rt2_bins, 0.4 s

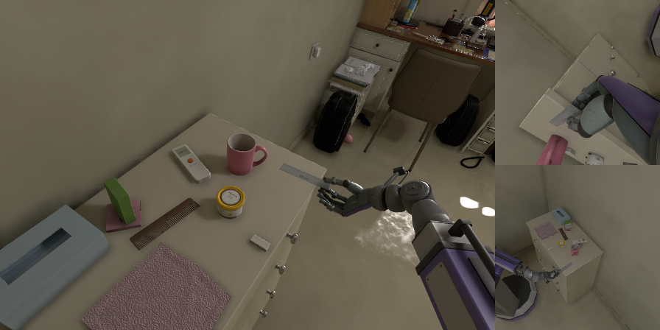R 38 -647 1, 71 -71 0, 0 0 -100, 22, tips 15 29 122, 21 66 123, 4 66 122, -13 66 119, -28 68 108. Camera 426 -178 602, -21 -68 -70, -97 21 9

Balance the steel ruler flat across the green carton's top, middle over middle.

0 130 127 128 128 128 128 213 128 132 128 128 126 128 128 125 128 128 124 128 128 125 128
